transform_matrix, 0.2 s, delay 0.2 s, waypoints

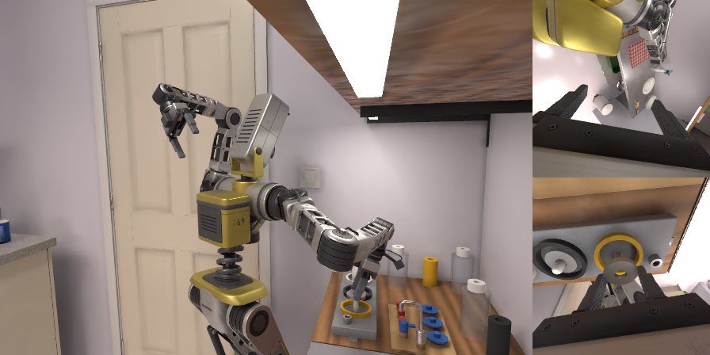R 153 -381 95, -21 26 -94, -78 -62 0, 54. L -171 33 559, 2 -64 -77, -1 -77 64, 110. Base. Camera -757 -964 586, 67 73 -12, 73 -68 -2
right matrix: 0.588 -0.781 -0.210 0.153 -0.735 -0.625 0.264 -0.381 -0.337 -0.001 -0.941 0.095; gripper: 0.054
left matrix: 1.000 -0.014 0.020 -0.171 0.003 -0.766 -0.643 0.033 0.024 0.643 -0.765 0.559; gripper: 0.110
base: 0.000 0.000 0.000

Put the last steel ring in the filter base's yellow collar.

right matrix: 0.592 -0.778 -0.210 0.154 -0.733 -0.628 0.262 -0.381 -0.336 -0.001 -0.942 0.085; gripper: 0.049
left matrix: 1.000 -0.010 0.016 -0.171 0.003 -0.763 -0.646 0.034 0.019 0.646 -0.763 0.559
